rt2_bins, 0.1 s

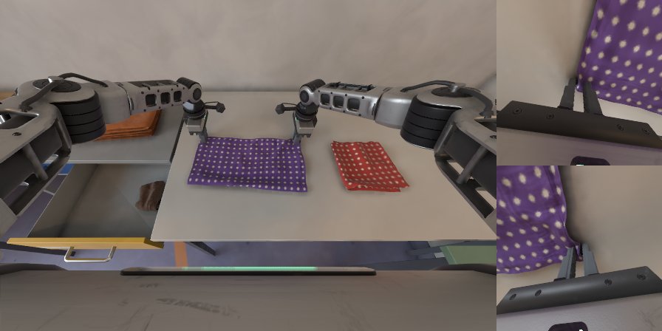R 561 -188 814, 2 0 -100, 100 -1 2, 14. L 571 175 814, 3 0 -100, -100 3 -3, 16. Base. Head 0 57. Camera 109 0 1326, 54 0 -84, 0 -100 0

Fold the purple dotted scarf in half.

0 128 128 128 128 128 128 223 128 128 128 128 128 128 219 128 128 128 128 128
